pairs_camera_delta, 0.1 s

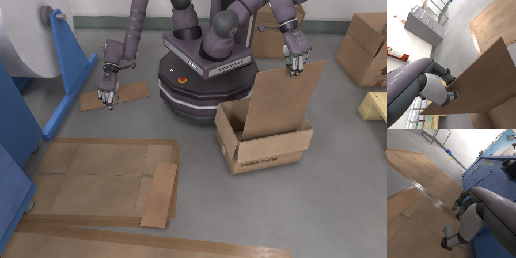R -346 -95 1134, -6 86 51, -3 51 -86, 27, tips 15 12 122, 15 72 122, 6 35 80, -9 32 71, -22 32 63. L 369 -215 973, 22 67 71, -28 -65 71, 0, tips 15 -35 139, 23 -48 140, 7 -47 141, -9 -36 57, -23 -36 52. Camera 1081, 0 -71 -71

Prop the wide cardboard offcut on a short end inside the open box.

R: position x=+0 y=+0 z=+0 grip=-1 thumb thumb_x=+0 thumb_y=+0 thumb_z=+0 index index_x=+0 index_y=-1 index_z=+0 middle middle_x=+0 middle_y=+0 middle_z=+0 ring ring_x=+0 ring_y=+0 ring_z=-1 little little_x=+0 little_y=+0 little_z=-1 | L: position x=+0 y=+26 z=+23 rotation rx=-0.1 ry=+0.0 rz=+0.0 thumb thumb_x=+0 thumb_y=-30 thumb_z=-13 index index_x=-4 index_y=+14 index_z=-7 middle middle_x=-3 middle_y=+16 middle_z=-9 ring ring_x=+0 ring_y=+0 ring_z=+0 little little_x=+0 little_y=+0 little_z=+0
